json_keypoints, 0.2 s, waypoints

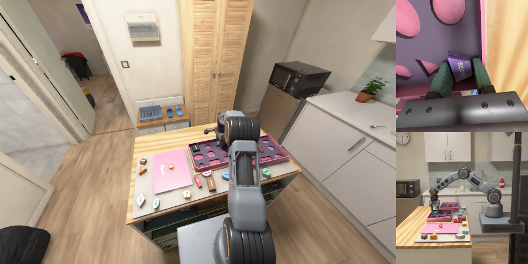R 590 -148 945, 0 0 -100, 100 3 0, 39. Base. Camera 22 146 1581, 73 -18 -66, -24 -97 0
{"arm": {"points": [591.0, -147.6, 1064.6, 561.0, -148.6, 944.7, 619.9, -146.9, 944.5]}, "base": [0.0, 0.0, 0.000]}

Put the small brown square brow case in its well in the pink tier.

{"arm": {"points": [590.5, -133.1, 1086.5, 560.5, -133.8, 966.6, 619.4, -132.6, 966.4]}}
